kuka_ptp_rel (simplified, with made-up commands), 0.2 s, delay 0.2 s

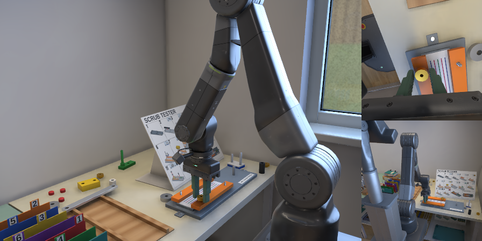R joints -2 32 119 -1 29 102, 380 -55 52, 0 -1 -100, 99 -16 0, 32. Torso joints 442. Base. Camera -115 690 508, 59 -77 -24, -80 -61 -1

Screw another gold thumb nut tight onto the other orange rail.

PTP_REL {A1 0.24, A2 -0.14, A3 0.07, A4 0.77, A5 -0.21, A6 -24.78}
